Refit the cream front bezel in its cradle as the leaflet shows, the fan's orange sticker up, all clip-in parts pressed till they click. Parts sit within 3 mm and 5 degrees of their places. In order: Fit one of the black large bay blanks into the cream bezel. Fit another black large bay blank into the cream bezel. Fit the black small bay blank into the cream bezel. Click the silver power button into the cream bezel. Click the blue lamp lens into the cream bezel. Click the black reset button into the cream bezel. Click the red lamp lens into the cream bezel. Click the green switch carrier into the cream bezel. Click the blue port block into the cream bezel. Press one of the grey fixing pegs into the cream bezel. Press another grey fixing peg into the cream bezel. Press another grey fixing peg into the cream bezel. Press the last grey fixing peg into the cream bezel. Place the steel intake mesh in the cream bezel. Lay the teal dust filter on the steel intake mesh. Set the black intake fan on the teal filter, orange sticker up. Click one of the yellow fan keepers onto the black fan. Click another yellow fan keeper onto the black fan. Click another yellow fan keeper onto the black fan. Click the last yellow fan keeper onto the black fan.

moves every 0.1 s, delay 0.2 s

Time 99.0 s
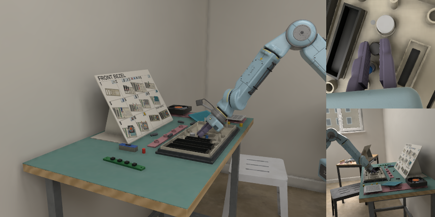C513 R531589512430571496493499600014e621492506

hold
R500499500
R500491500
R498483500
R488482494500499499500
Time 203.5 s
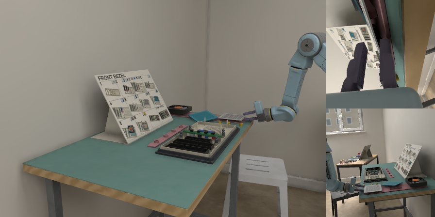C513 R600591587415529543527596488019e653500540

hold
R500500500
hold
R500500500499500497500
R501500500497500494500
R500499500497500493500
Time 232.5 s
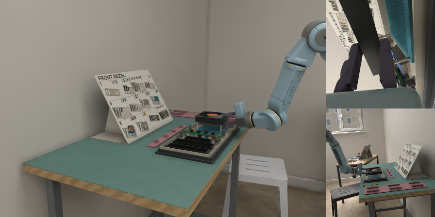C513 R562581532424523560520597488025e627494482

hold
hold
R500499501
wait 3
R500502500501499501500
R500505500
R500506500
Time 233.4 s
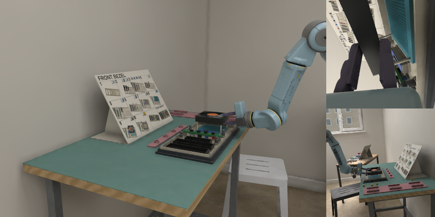C513 R562581532423523560519597488025e627494482

R500506499
R499507499
R499508500
R500505501
hold
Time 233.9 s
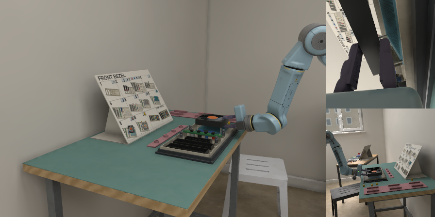C513 R562585532423522560519597488025e624497482

hold
hold
R499500500501500500517
hold
hold
R500499500
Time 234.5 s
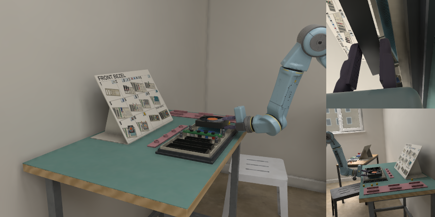C513 R562585532423522560519597489029e623498482

R500500500498500499500
R500502499495500496500
R501503499493500494500
R500503499492500492500e512489506
R500503500492500490500
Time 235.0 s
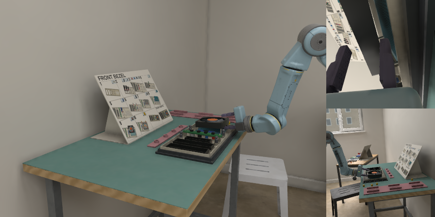C513 R561586532424528559523596484043e625496483

R499502501492500489500
R499502501492500489500
R500501500492500490500
R502500499493501491500
R503499498494501492500
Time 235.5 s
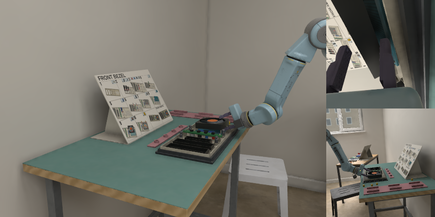C513 R561587532431548554539588472043e631491485

R505497496495500494500
R507492494496500496500
R509488493498500497500
R509486493
R507489495
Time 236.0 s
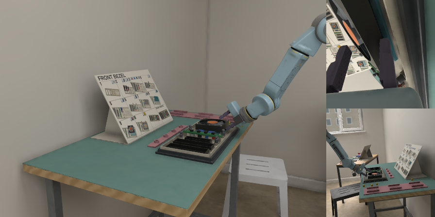C513 R564586531438562548550578462043e636487483

hold
hold
R500500500
hold
R500496501497501499500
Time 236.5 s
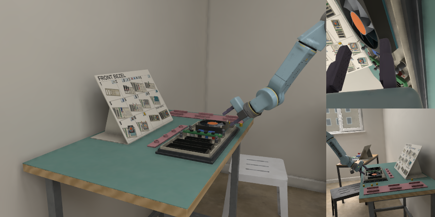C513 R566582529439563548551577462043e640484480

R500491505492502497500
R500489509486502495497
R500493512479503493500
R500497513475503492496
R500498515473502491500e502503531
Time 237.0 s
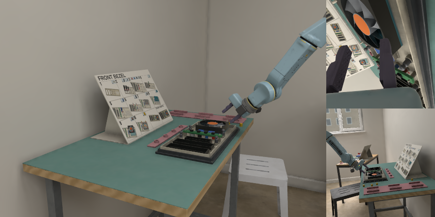C513 R567578531444573539553567449040e644481485

R500497516472502492497e499507535
R499497518472502492500e498511544
R500497524473502491495e496516550
R500498533476504489500e490523547
R499500540480506487500e482530541
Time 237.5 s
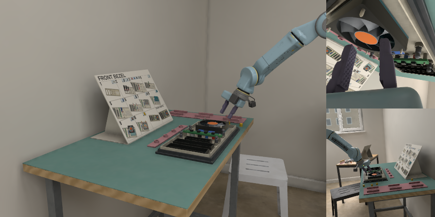C513 R567577539457590503558530424035e644484501

R499504546490511484500e474533527
R499508549501515481500e469534513
R499510543510515480500
R501512537515514480497
R501515522512509486500
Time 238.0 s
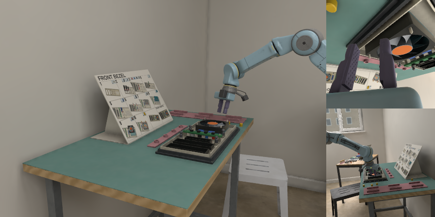C513 R567578562480597484546495411030e633499518

R500519509506503493500
R500514503
R500505500501500500500
hold
hold
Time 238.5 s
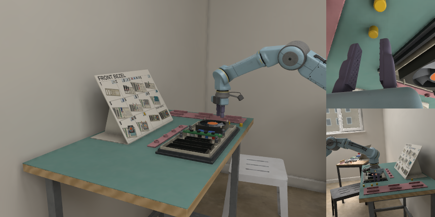C513 R567586573500600501532501405027e623510518

hold
hold
R499508501
R498516501
R498517501500501499500
